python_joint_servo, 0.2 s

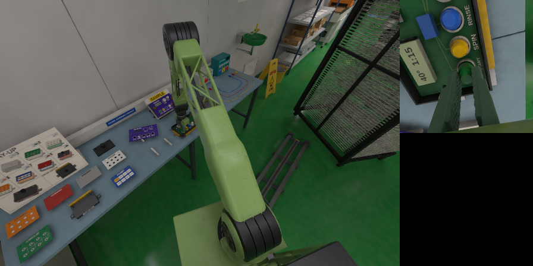R joints -4 59 107 -1 14 65, 832 50 39, 1 0 -100, -87 -50 0, 17. Torso joints 816. Base. Camera 15 171 934, 63 -20 -75, -30 -95 0
arm.servo_j([-0.066, 1.024, 1.869, -0.015, 0.243, 1.127])
arm.gripper.move(0.017)
torso.move(0.816)
base.move(0.000, 0.000, 0.000)

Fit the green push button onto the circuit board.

arm.servo_j([-0.065, 1.038, 1.863, -0.015, 0.235, 1.126])
arm.gripper.move(0.012)
